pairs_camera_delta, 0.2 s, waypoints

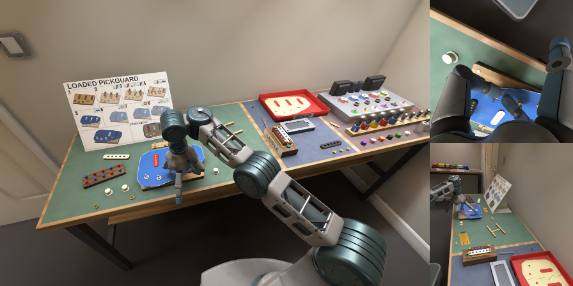R -114 117 724, 1 63 77, -100 -6 7, 7, tips 0 -13 127, 118 0 143, 0 13 128, -121 0 141. Base. Head -3 44. Camera 619, 0 -72 -69

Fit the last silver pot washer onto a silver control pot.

position x=-44 y=-8 z=+0 rotation rx=+0.0 ry=+2.9 rz=+2.8 grip=-7 thumb thumb_x=+0 thumb_y=+3 thumb_z=-3 index index_x=+0 index_y=+0 index_z=+1 middle middle_x=+0 middle_y=-6 middle_z=-5 ring ring_x=+0 ring_y=+0 ring_z=+0 | base forward=+0 left=+0 turn_left=+0.0 | head pan=+0.1 tilt=+0.0
